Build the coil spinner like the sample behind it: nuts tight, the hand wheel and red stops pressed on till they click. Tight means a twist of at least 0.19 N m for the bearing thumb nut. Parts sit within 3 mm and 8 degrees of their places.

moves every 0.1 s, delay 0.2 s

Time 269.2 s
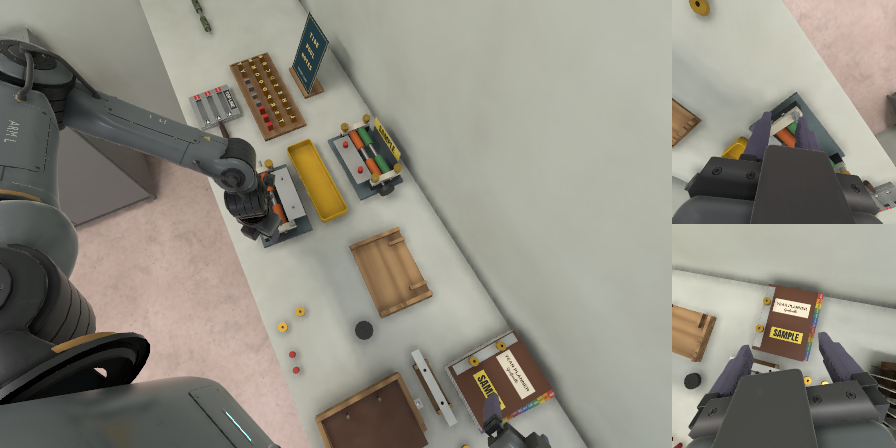C568 R587678220538582543575500434094e495641147 L458699317500600500407500538036e399583330 E542569

L523501448500457500500e536524505
L523502448500458500500e541527503
L523503449500461500500e545531498
L521512455499469500500e541533493
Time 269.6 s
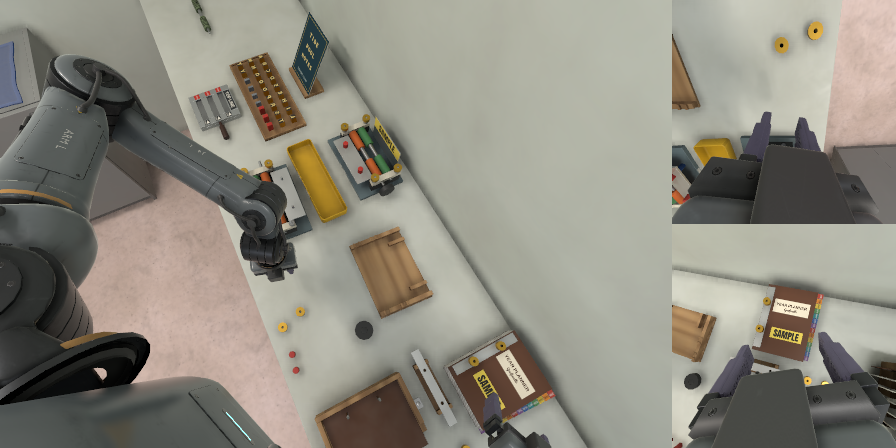C568 R587678220538582543575500434094e495641147 L468699294500600500404500473036e413592333 E542569

L516523464499479500500e533532488
L509527478500488500500e520525488
L504525490500494500500
L501519497
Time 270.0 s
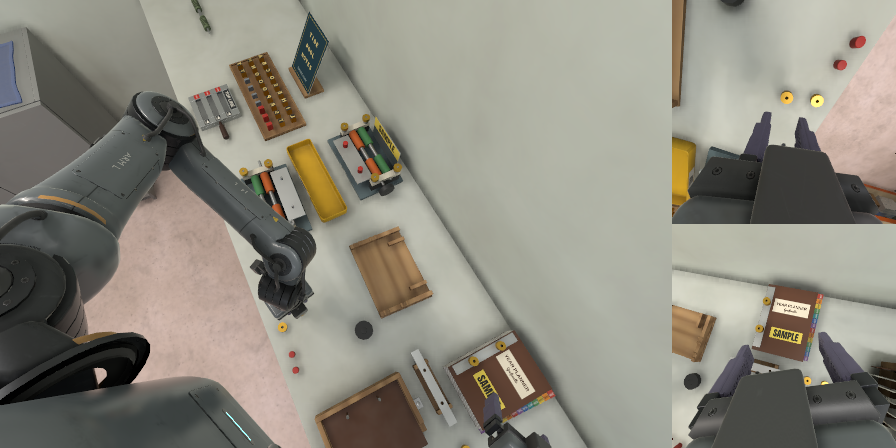C568 R587678220538582543575500434094e495641147 L476706275500600500422500437036e431606330 E542569

L500513500
L500507500
hold
hold
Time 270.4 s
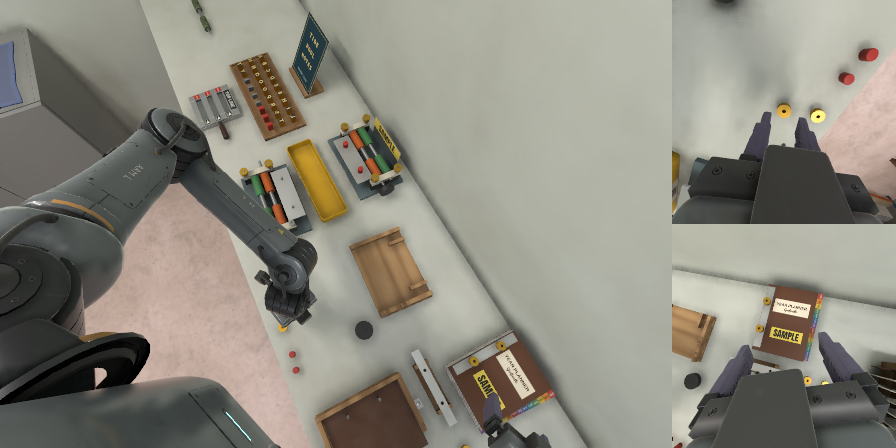C568 R587678220538582543575500434094e495641147 L477714274500600500424500435036e433611327 E542569

L500506501
L500513501
L500519500
L500522499
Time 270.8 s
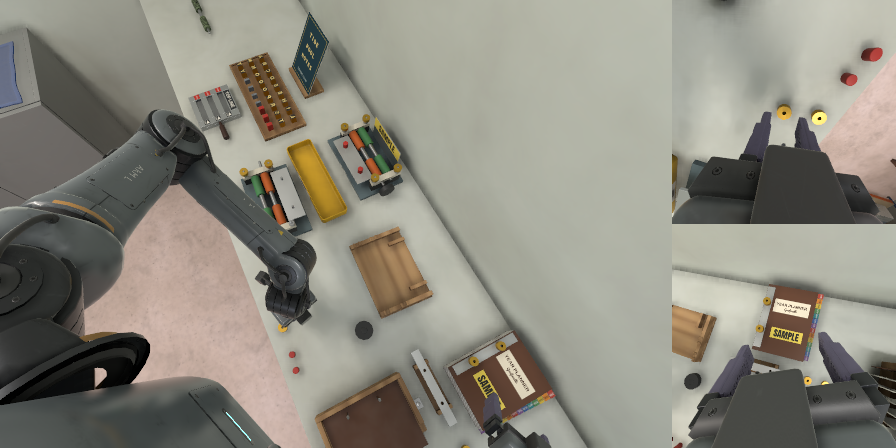C568 R587678220538582543575500434094e495641147 L477716274500600500424500435036e433612326 E542569

L500519499
L500513500
L500506501
hold
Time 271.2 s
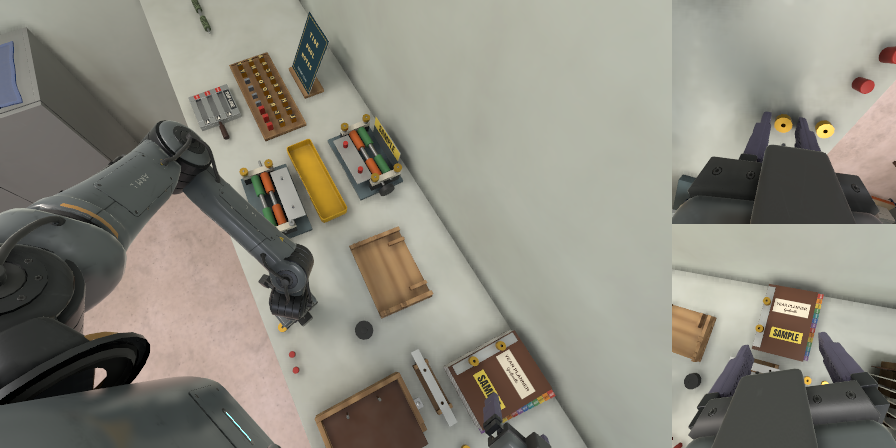C568 R587678220538582543575500434094e495641147 L477724274500600500424500435036e433615324 E542569

hold
L500500500500500500464
hold
hold
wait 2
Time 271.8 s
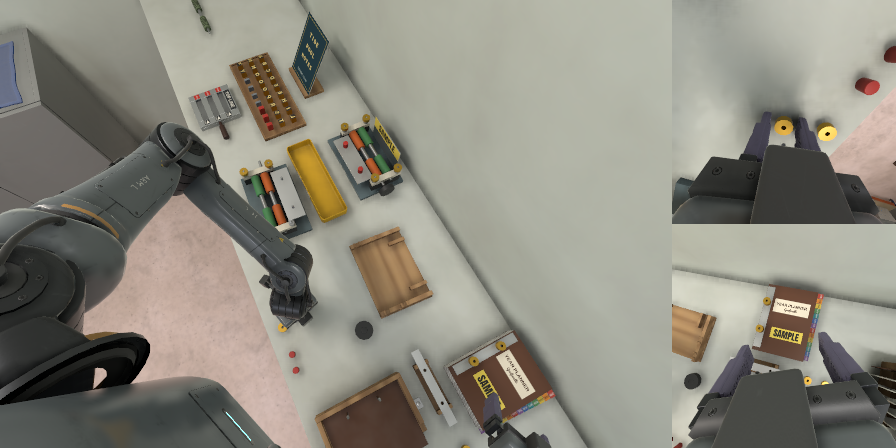C568 R587678220538582543575500434094e495641147 L477725274500600500424500435035e433616324 E542569

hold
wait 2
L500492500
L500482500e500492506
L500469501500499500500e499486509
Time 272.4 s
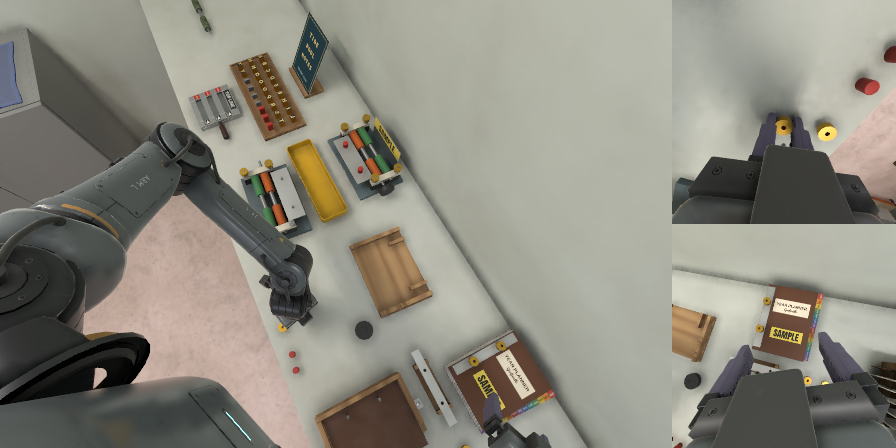C568 R587678220538582543575500434094e495641147 L477725274500600500424500435023e433616324 E542569

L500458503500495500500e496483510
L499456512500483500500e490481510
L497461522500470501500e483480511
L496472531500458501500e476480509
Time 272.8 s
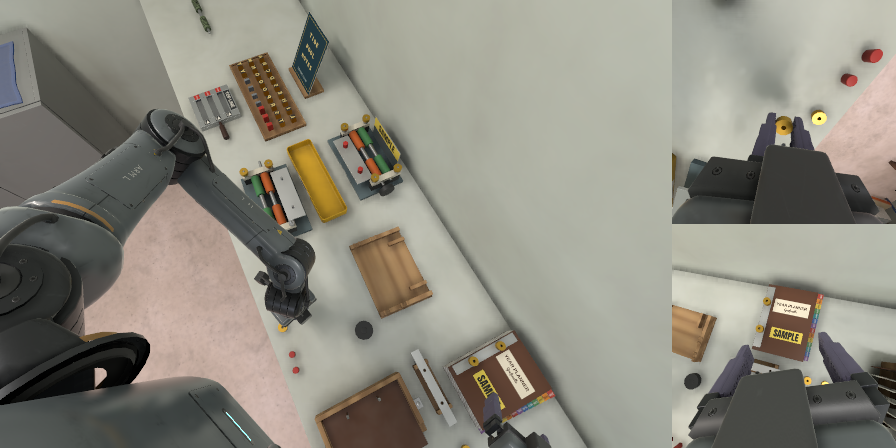C568 R587678220538582543575500434094e495641147 L477712274500600500426500432024e432611327 E542569

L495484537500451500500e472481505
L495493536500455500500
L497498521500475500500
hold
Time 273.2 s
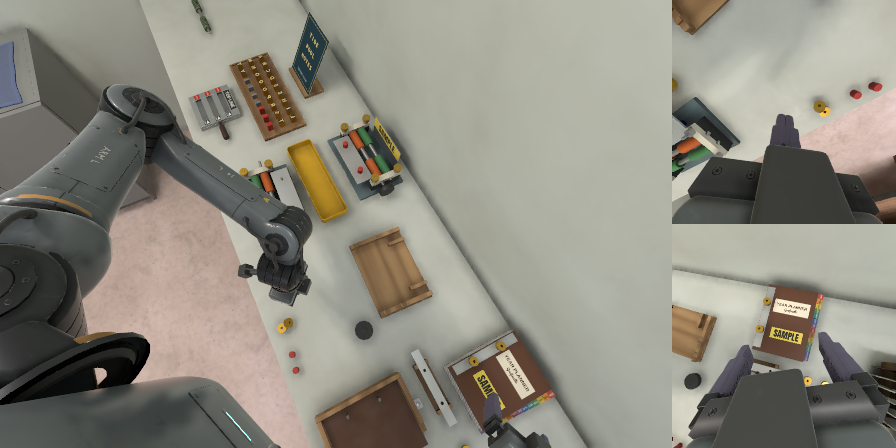C568 R587678220538582543575500434094e495641147 L476700287500600500477500403000e422602331 E542569

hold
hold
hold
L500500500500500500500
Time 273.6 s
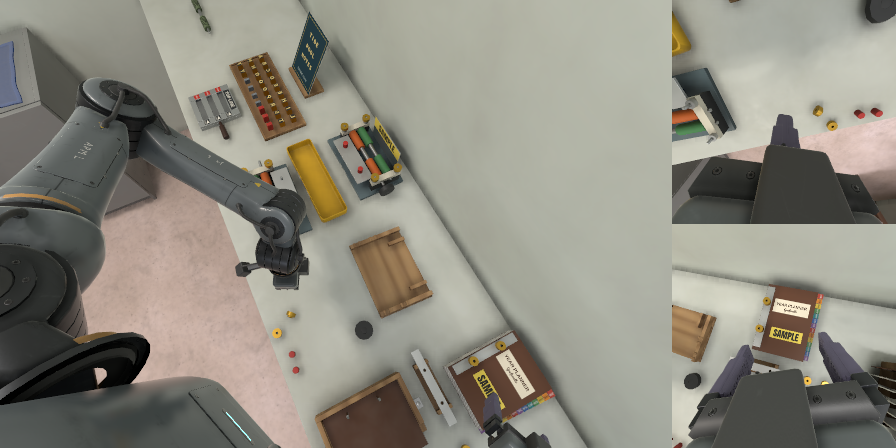C568 R587678220538582543575500434094e495641147 L475699292501600500499500400000e418600331 E542569

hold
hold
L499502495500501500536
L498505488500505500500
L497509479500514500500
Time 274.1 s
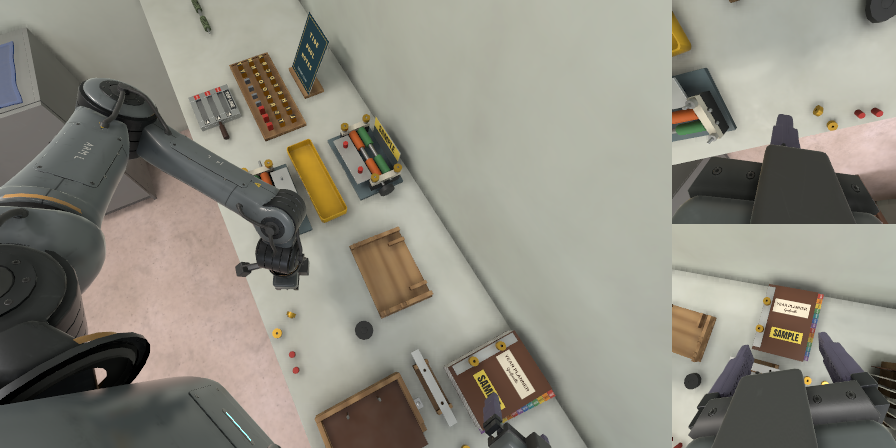C568 R587678220538582543575500434094e495641147 L475699292500600500499500400000e418600331 E542569

L496512473500522500500
L496514470500527500500
L496514471500527500500
L496514475500521500500
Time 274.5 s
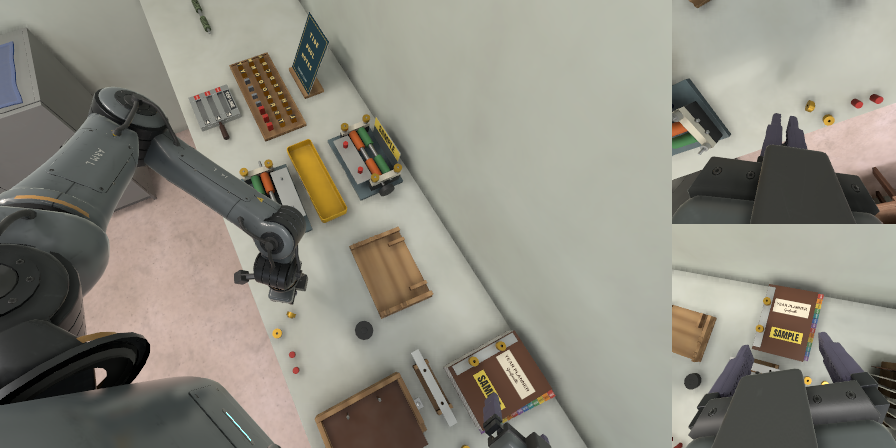C568 R587678220538582543575500434094e495641147 L473703284500600500479500402017e421604329 E542569

L497513481500513500500e512510495
L498511489
L500508496500501500500
L499505499
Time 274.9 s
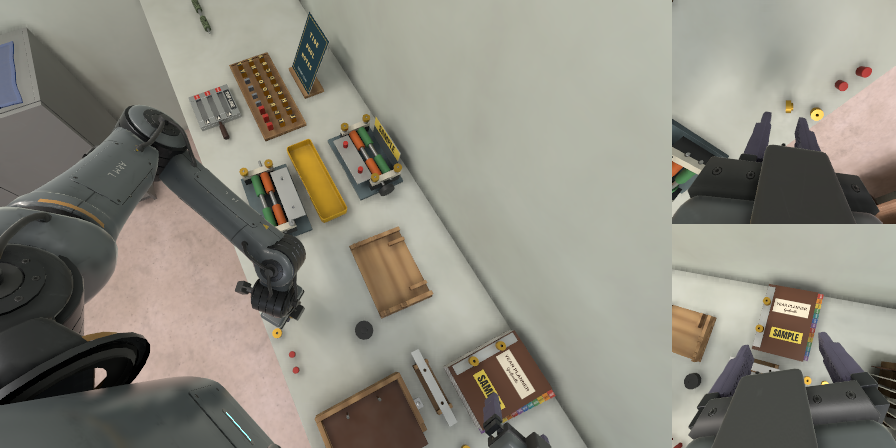C568 R587678220538582543575500434094e495641147 L472709273500600500449500414036e426610327 E542569

hold
L500500500
hold
hold
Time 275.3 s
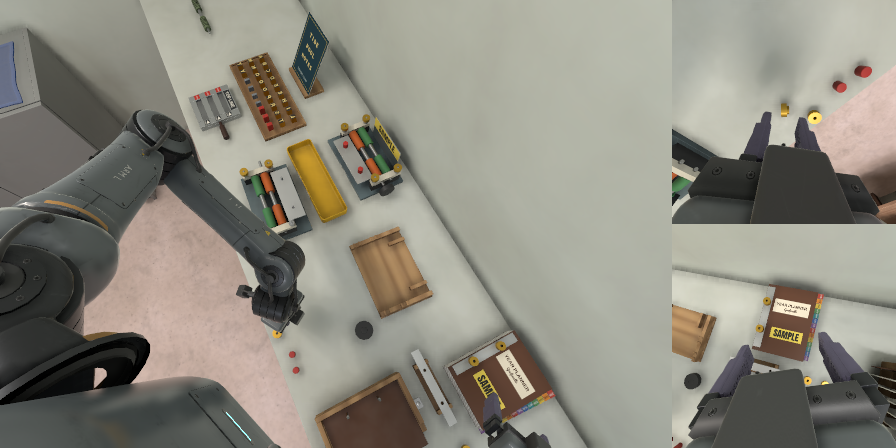C568 R587678220538582543575500434094e495641147 L472711272500600500448500414036e427612326 E542569

L500500501500507500500
L501500503500516500500
L501500504500525500500
L501500504500532500500
L500501503500535500500e509492505
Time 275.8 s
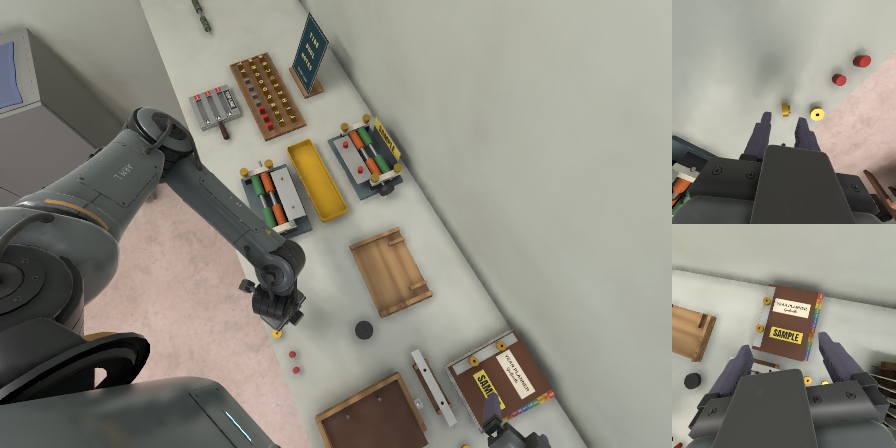C568 R587678220538582543575500434094e495641147 L472711273500600500435500424036e428611327 E542569

L501501503500536500500
L501501503500536500500
L500502502500536500500
L500502501497535500500e507491506
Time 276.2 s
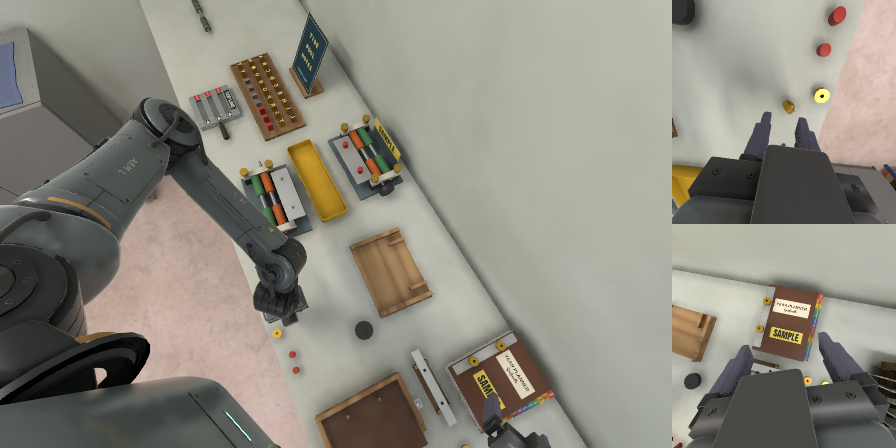C568 R587678220538582543575500434094e495641147 L472712274500600500405500468036e431608329 E542569

L500502500492533500500
L499503499483528503500
L498503496475521506500
L498501495470511508500
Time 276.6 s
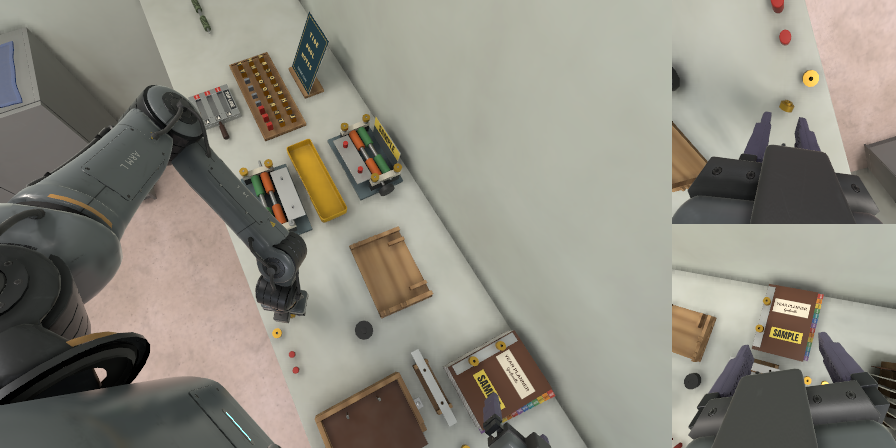C568 R587678220538582543575500434094e495641147 L472713274498600491402500519036e434604331 E542569

L497500494468504510500
L498499494469501511500
L499499494473500510500e522510494
L500505496483499506500e519510494
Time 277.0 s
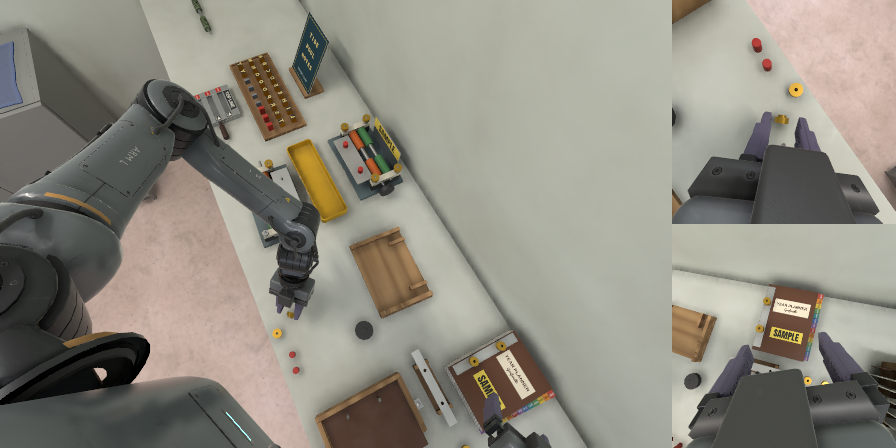C568 R587678220538582543575500434094e495641147 L471714272482585450406500534036e436602332 E542569

L500512499493499502500
L499514500
L499512500
L500507500
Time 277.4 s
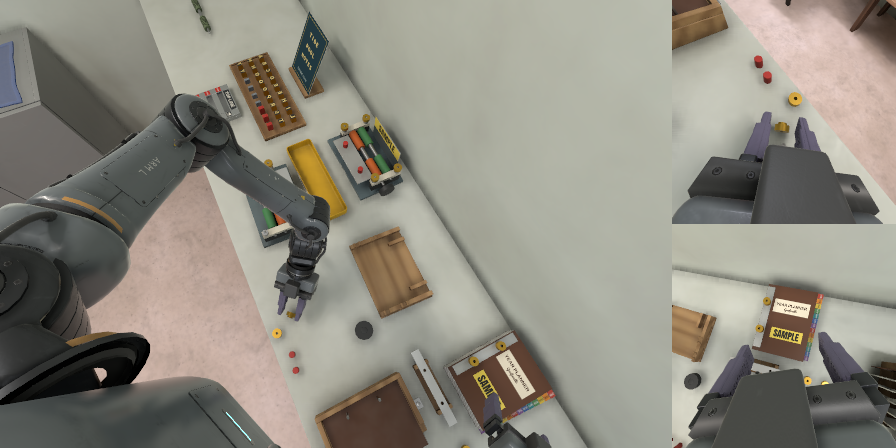C568 R587678220538582543575500434094e495641147 L471717271477571433406501533036e443606329 E542569

L500502500
hold
hold
L500503500
L500506500
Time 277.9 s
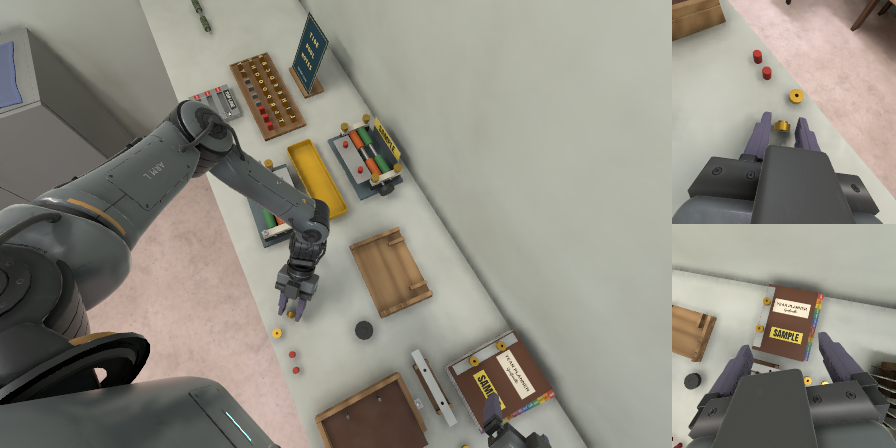C568 R587678220538582543575500434094e495641147 L471719271477571433406500533036e444608328 E542569

L500506500500501501500
L500506500
hold
hold
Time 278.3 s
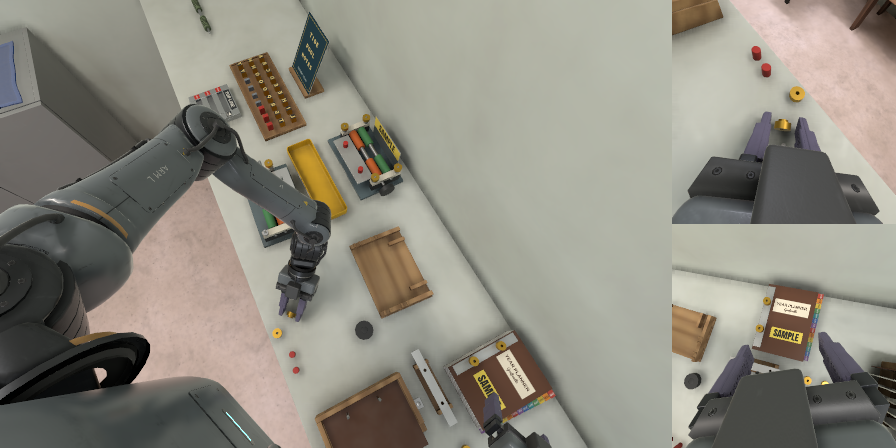C568 R587678220538582543575500434094e495641147 L471721271476571433406500534036e446610327 E542569

hold
hold
L500500500500500500464
hold
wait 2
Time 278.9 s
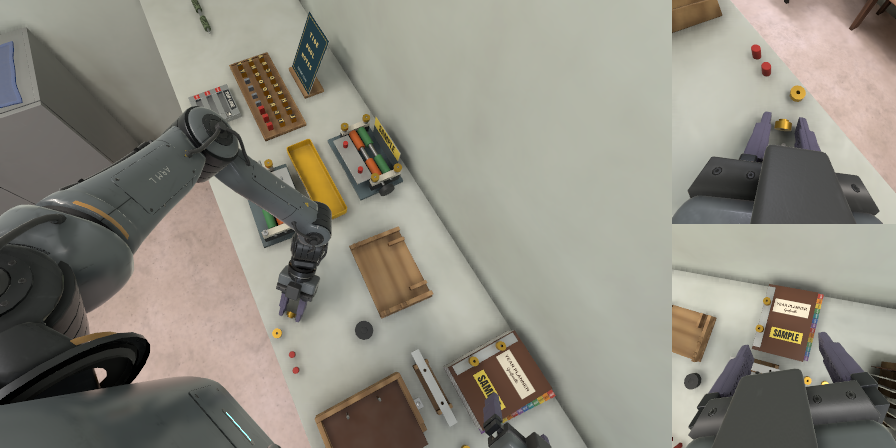C568 R587678220538582543575500434094e495641147 L471722271476571433406500534036e446610327 E542569

hold
hold
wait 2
L500493500
L500485501501500500500
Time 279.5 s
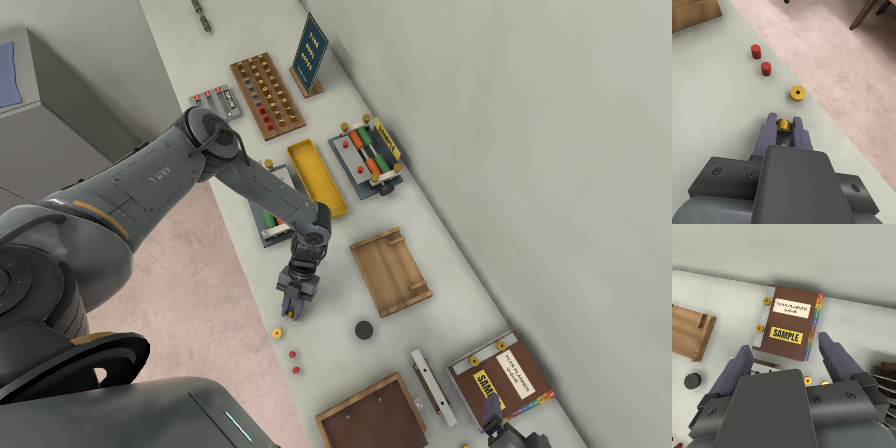C568 R587678220538582543575500434094e495641147 L471722271476571433406500534022e446610327 E542569

L501481502506500498500
L502480504512500495500
L504483507518500493500
L507488510523500492500
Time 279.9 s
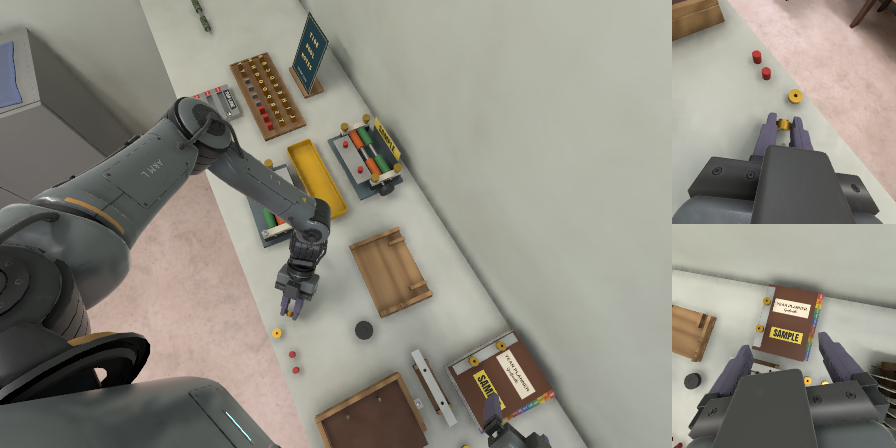C568 R587678220538582543575500434094e495641147 L471717272477574436406499534022e443606329 E542569

L510493514525499491500
L512496517525499491500
L514499519525500491500e507496501
L515500520525500491500
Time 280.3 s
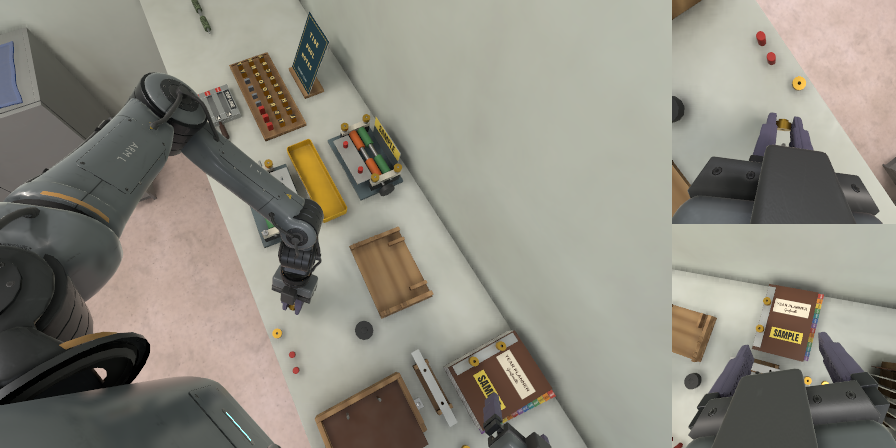C568 R587678220538582543575500434094e495641147 L474711276487592464406500533022e436599333 E542569

L515500520525500492500
L515500520525500492500
L514501520525500491500
L513502519526500491500
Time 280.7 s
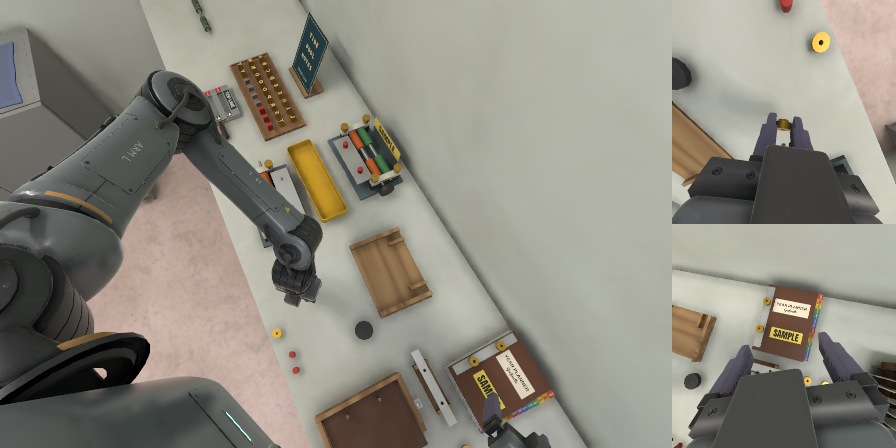C568 R587678220538582543575500434094e495641147 L480711285500600501406500533022e440600333 E542569

L512505518526500491500
L511509514525500491500
L507512511525500492500
L503515507524500492500
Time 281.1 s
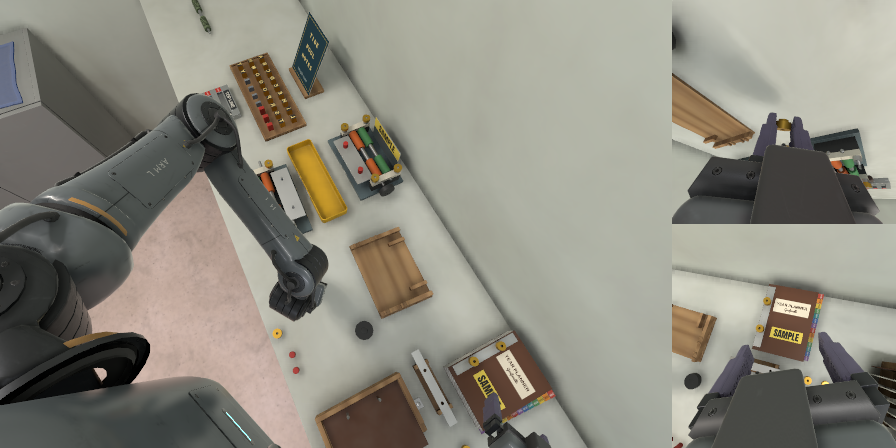C568 R587678220538582543575500434094e495641147 L486712293513592538405500532022e448607328 E542569

L501517503517500495500
L500517501508500497500
L500511502503500499500
hold
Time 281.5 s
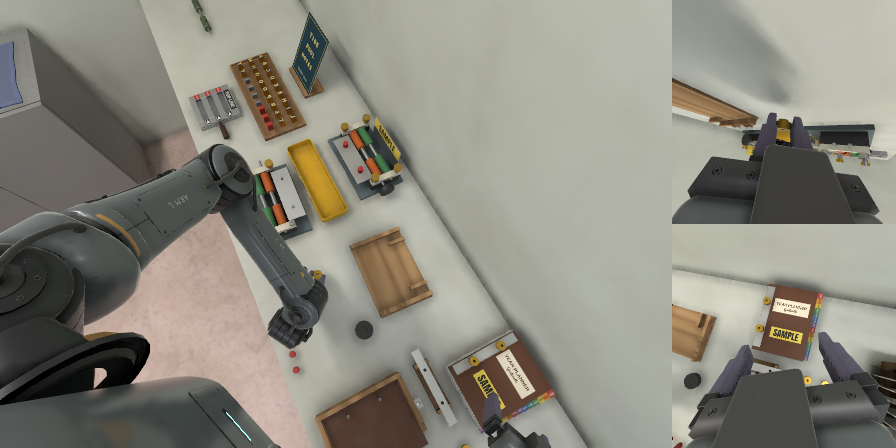C568 R586678220538582543575500434094e495641147 L488718296522573565405500532022e451623317 E542569

hold
L499500499
hold
hold
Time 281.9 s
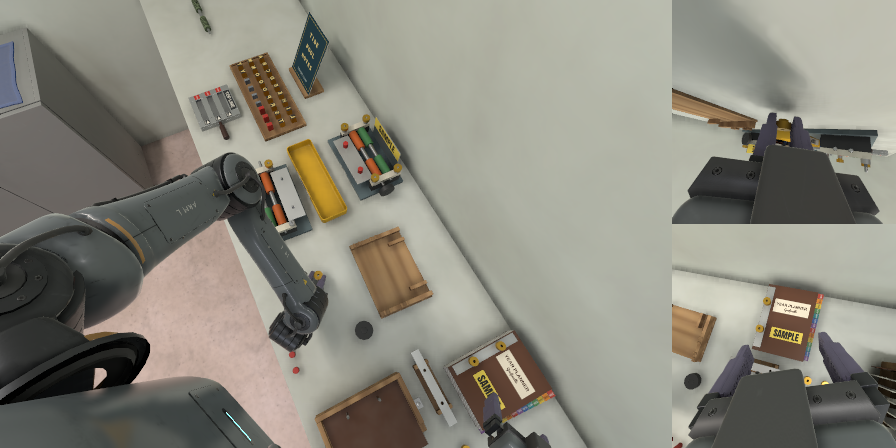C568 R587678220538582543575500434094e495641147 L488720297523571567405500532022e454623315 E542569

L499502500
L500504500
L500505500
L500505500
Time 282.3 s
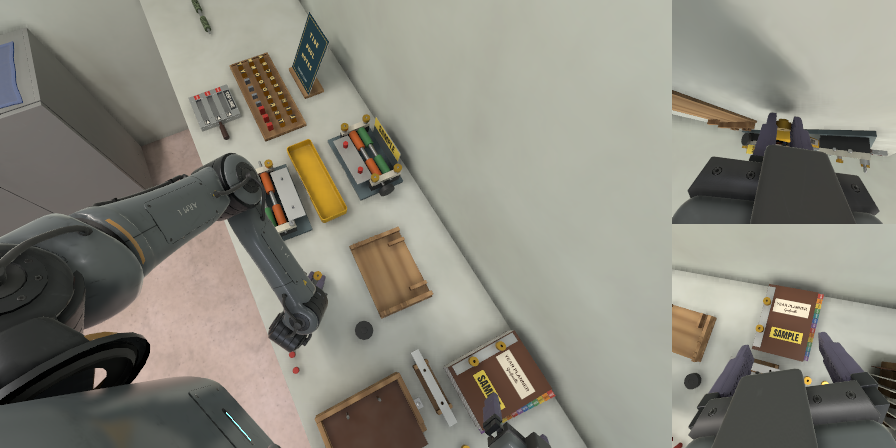C568 R587678220538582543575500434094e495641147 L488721297523571567405500532022e454624315 E542569

L500504501
L500504500
hold
hold
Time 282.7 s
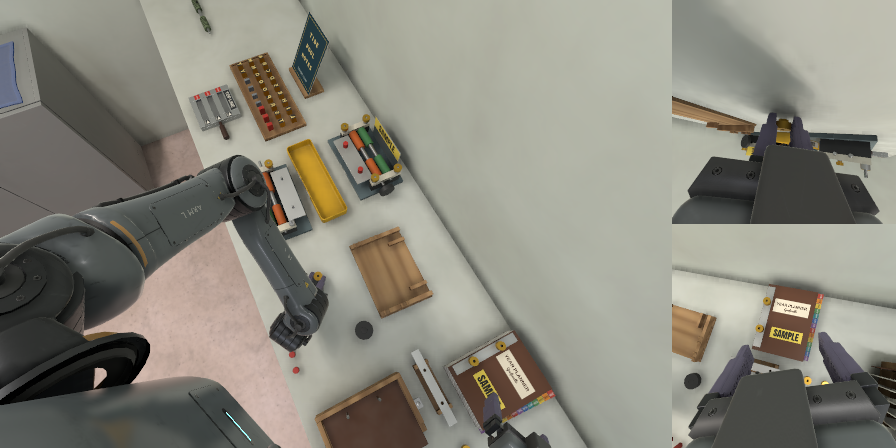C568 R587678220538582543575500434094e495641147 L488723297523571567405500532022e457624314 E542569

hold
L500500501500501500515
hold
L500500500
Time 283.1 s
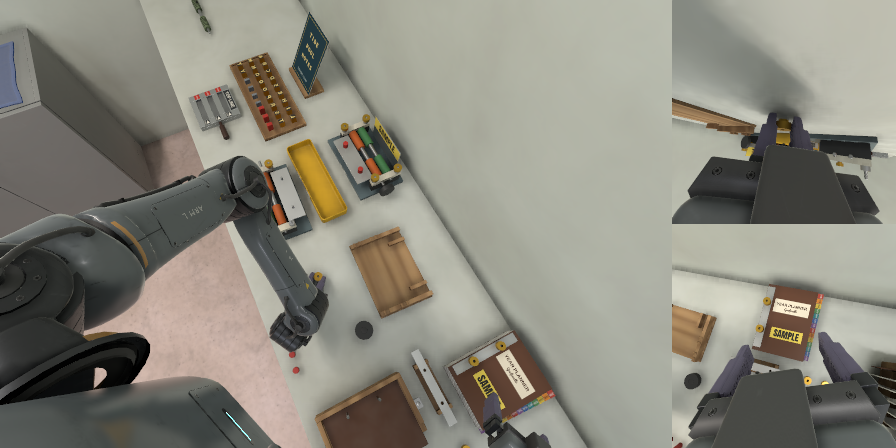C568 R587678220538582543575500434094e495641147 L488723297523571567405500533022e457624314 E542569

hold
hold
hold
hold
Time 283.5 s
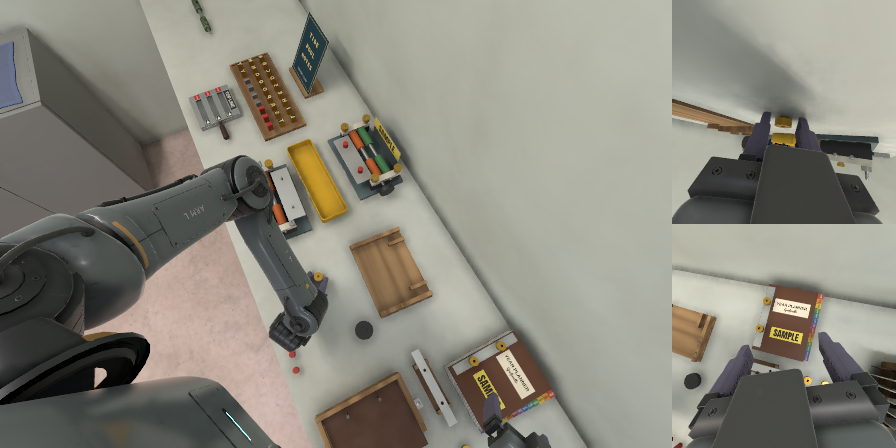C568 R587678220538582543575500434094e495641147 L488723297523571567406500533037e458623314 E542569

hold
L499497497
L498494494
L497494494
L498495495
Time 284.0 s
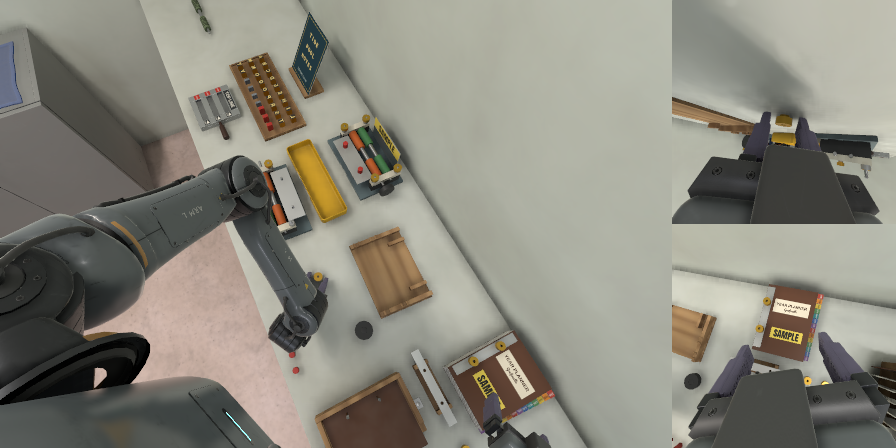C568 R587678220538582543575500434094e495641147 L488723296523571567406500533037e457624314 E542569

L500496497
hold
hold
hold
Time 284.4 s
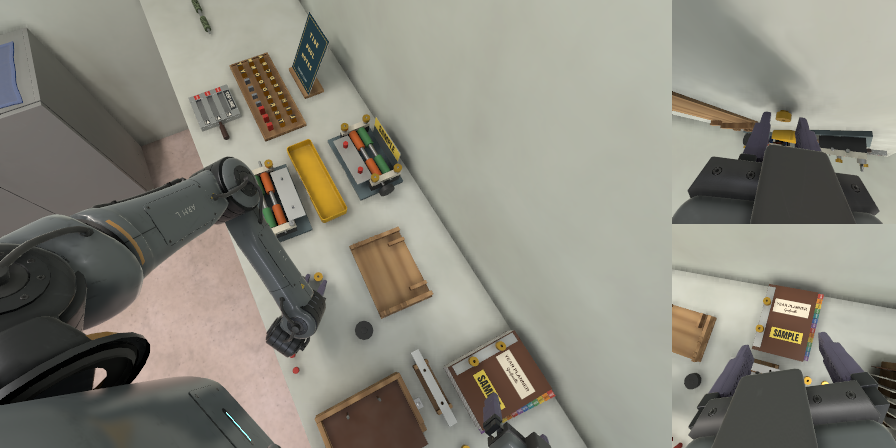C568 R587678220538582543575500434094e495641147 L487721294523571567406500533037e453625314 E542569

L500494500e492503500
L500487500499499500500e482504501
L498484500497496501500e469504502
L498484500495492502500e460506500
L498488499491488502500e454508495
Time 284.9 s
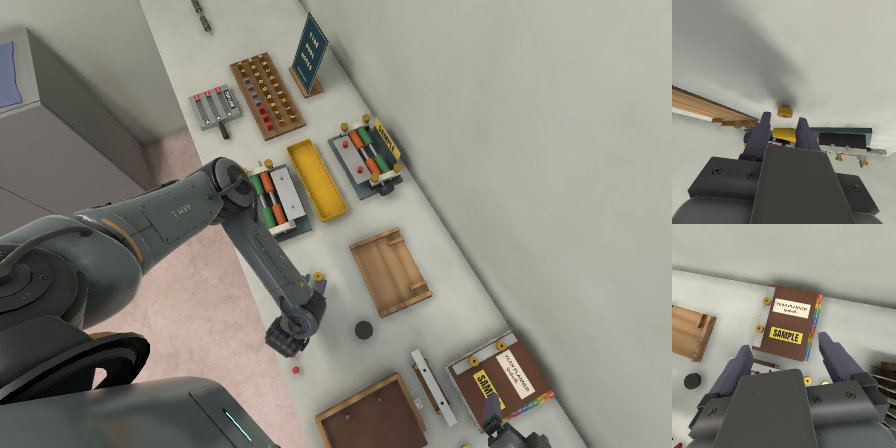C568 R587678220538582543575500434094e495641147 L488718294523571566405500533037e449626314 E542569

L498493498488485502500e451510488
L498495499488484501500e449513478
L499494499487483500500e450517468
L500494499487483499500e455519458
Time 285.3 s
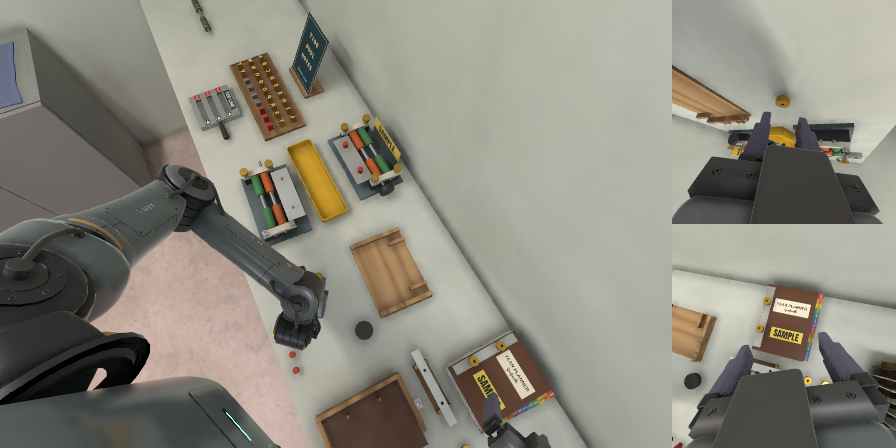C568 R587678220538582543575500434094e495641147 L487713293509580559401500516037e429630311 E542569

L501494499487483499500e463520448
L503494499486482498500e472521437
L503495501485480496500e483521428
L504495502485478495500e499520421
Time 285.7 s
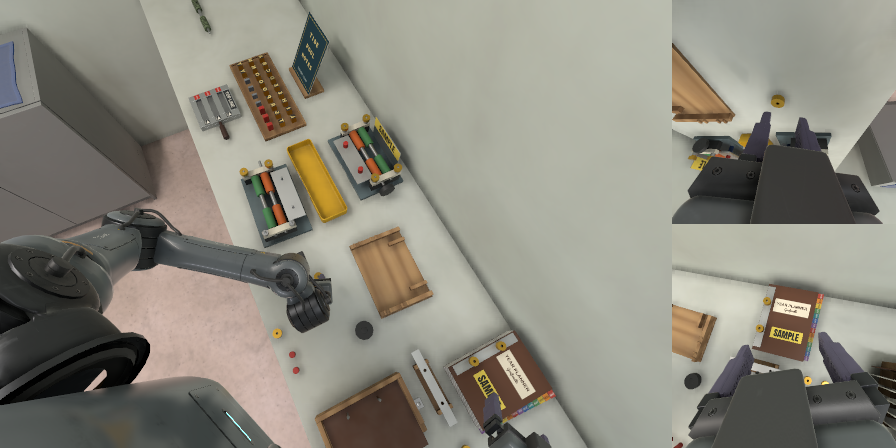C568 R587678220538582543575500434094e495641147 L486710293495590542401500490037e409638292 E542569

L505496504484476493500
L506499505483476491500
L507503506486479491500
L508505506490484493500
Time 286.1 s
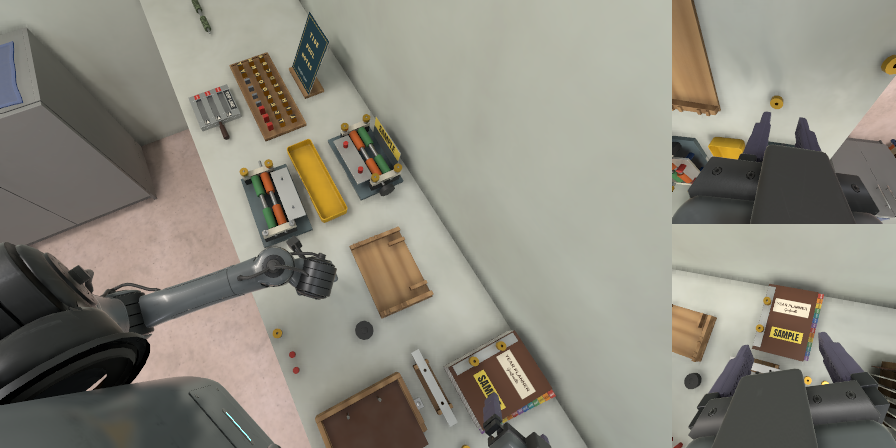C568 R587678220538582543575500434094e495641147 L487708294492598517409500458037e408647257 E542569

L507506505495491496500
L504506503
L501503502501500500500
L501501500
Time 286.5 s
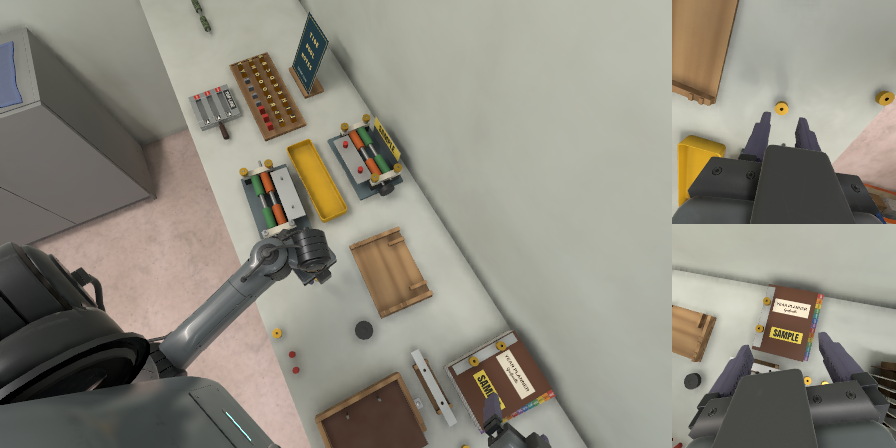C568 R587678220538582543575500434094e495641147 L489711296500600499422500438037e423649238 E542569

hold
hold
hold
hold
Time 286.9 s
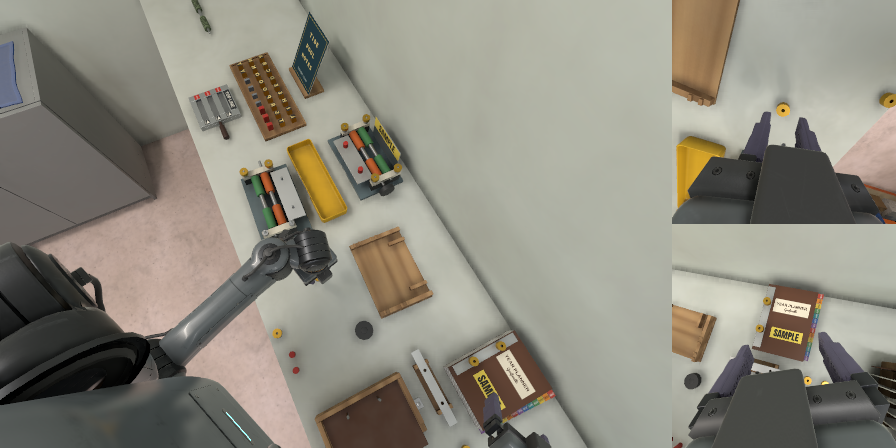C568 R587678220538582543575500434094e495641147 L489711297500600500422500438037e422649240 E542569

hold
L500500500500493500500
L500500501500484500500
L500500501500471500500
L500500500500460500500
L500500500500454500500
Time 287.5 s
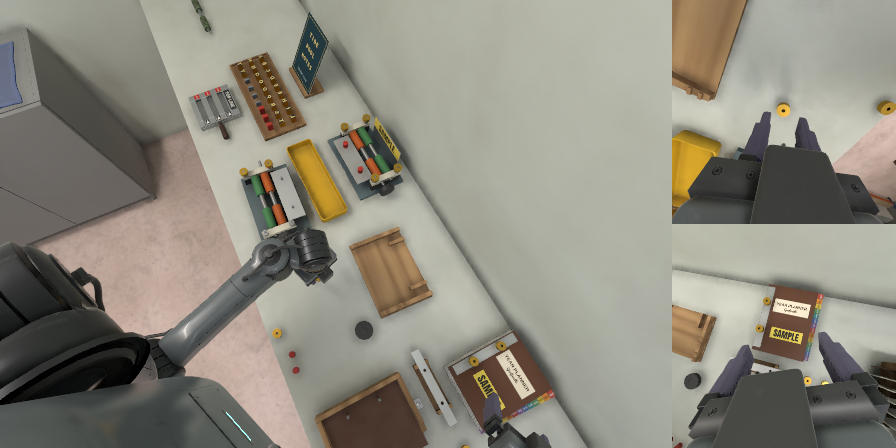C568 R587678220538582543575500434094e495641147 L489711297500600500430500429037e422649240 E542569

L500500501500451500500
L500500501500450500500
L500500500500450500500
L500501500500450500500
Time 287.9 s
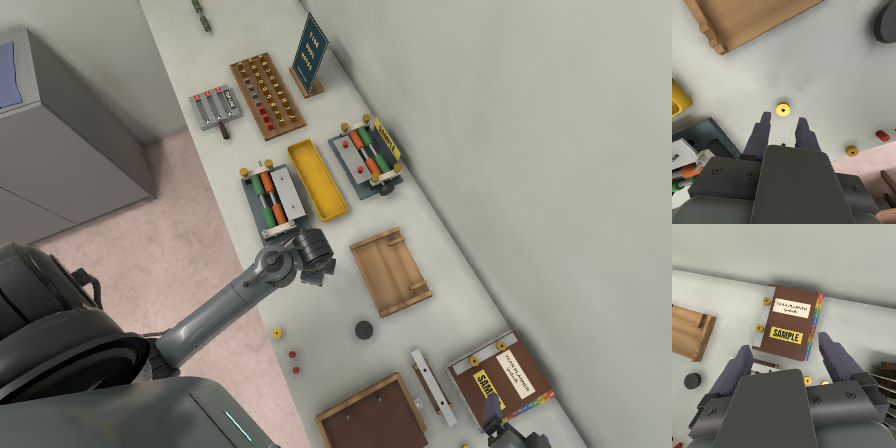C568 R587678220538582543575500434094e495641147 L489711297500600500490500401037e419649240 E542569

L499501500500451500500
L500501500500453500500
L500500500500457500500
L500500501500466500500
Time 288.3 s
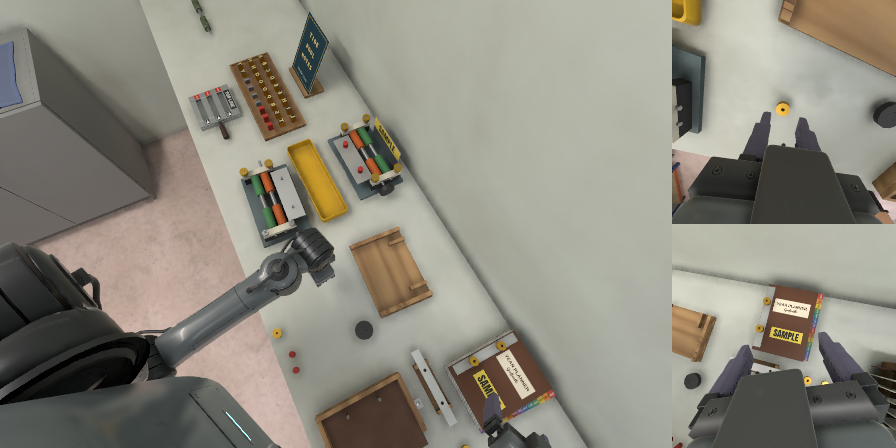C568 R587678220538582543575500434094e495641147 L489712297500600500562500421037e418649242 E542569

L500502501500476500500
L500505500500487500500
L500507500
hold
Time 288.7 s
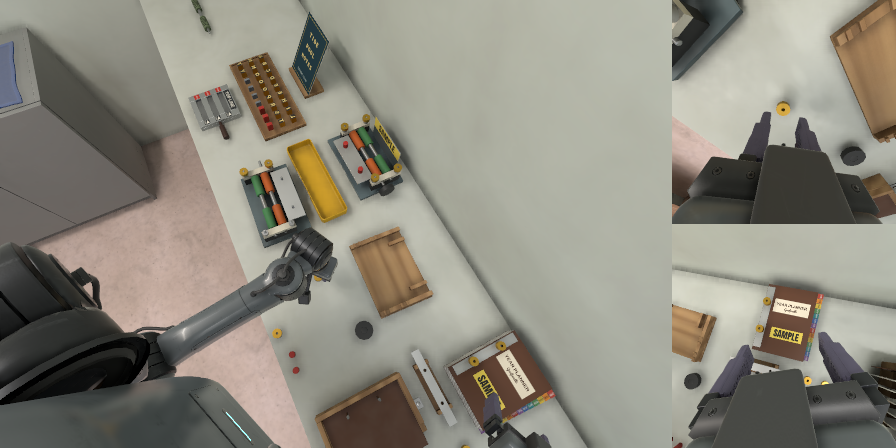C568 R587678220538582543575500434094e495641147 L489712298500600500593500464037e418649243 E542569

hold
hold
L500507499
L500514498
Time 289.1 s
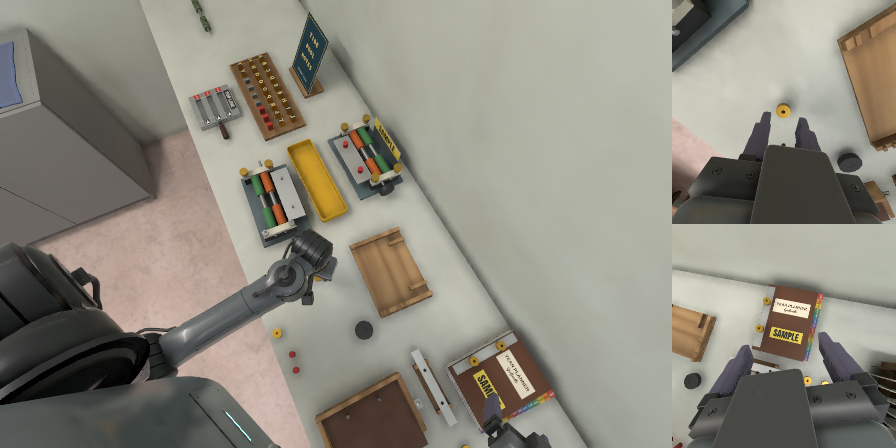C568 R587678220538582543575500434094e495641147 L489714298500600500594500467037e419649243 E542569

L500519498
L499522499
L499519500
L500512500
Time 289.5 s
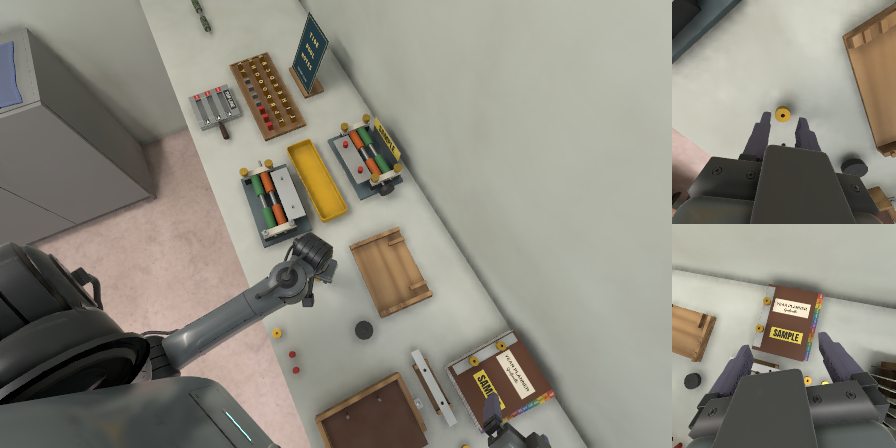C568 R587678220538582543575500434094e495641147 L489719297500600500594500467037e420649241 E542569

L500506500
L500502500
hold
hold
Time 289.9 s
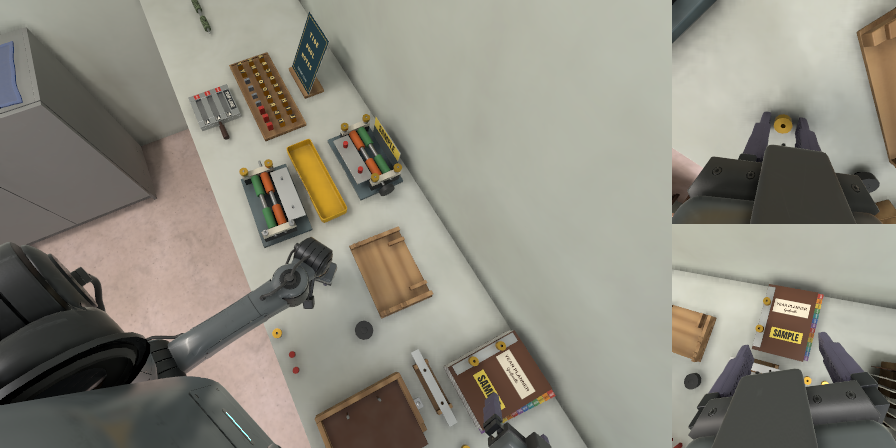C568 R587678220538582543575500434094e495641147 L489725297500600500594500467037e423649240 E542569

L500499500500500500463
hold
L500500500
hold
hold
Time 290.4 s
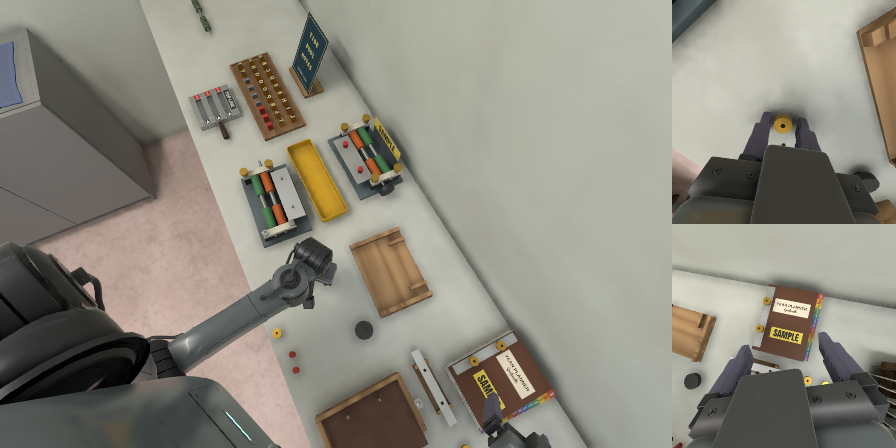C568 R587678220538582543575500434094e495641147 L489725297500600500594500467037e422649240 E542569

hold
hold
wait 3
L500493500
L500484500
